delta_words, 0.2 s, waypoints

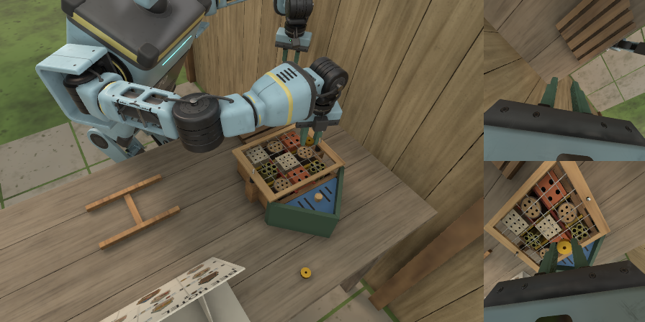R 203 639 601, 0 100 0, 99 0 12, 26. L 186 650 975, 1 100 0, -95 1 30, 26. Base. Camera 1651, 2 77 63, 100 -2 0

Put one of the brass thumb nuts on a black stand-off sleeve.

R right 0 tipaway 0 close 10 L right 0 tipaway 0 B512500548
